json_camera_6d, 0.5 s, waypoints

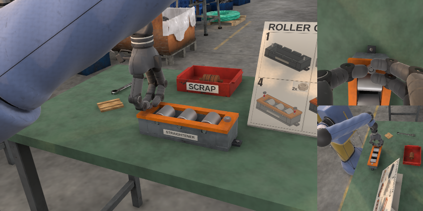R -28 2 914, 8 90 42, 48 -40 78, 4, tips 0 -16 158, 15 10 159, -15 12 160. Base. Camera 1306, -8 -90 -42
{"arm": {"position": [-0.028, 0.002, 0.914], "rotation": [-0.874, -0.141, 0.465, 0.480, -0.405, 0.778], "gripper": 0.004, "thumb": [0.000, -0.016, 0.158], "index": [0.015, 0.010, 0.159], "middle": [-0.015, 0.012, 0.160]}, "base": [0.000, 0.000, 0.000]}

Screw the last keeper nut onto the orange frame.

{"arm": {"position": [-0.026, 0.003, 0.913], "rotation": [-0.968, -0.025, 0.248, 0.235, -0.427, 0.873], "gripper": 0.014, "thumb": [0.000, -0.020, 0.158], "index": [0.015, 0.017, 0.159], "middle": [-0.015, 0.018, 0.160]}, "base": [0.000, 0.000, 0.000]}
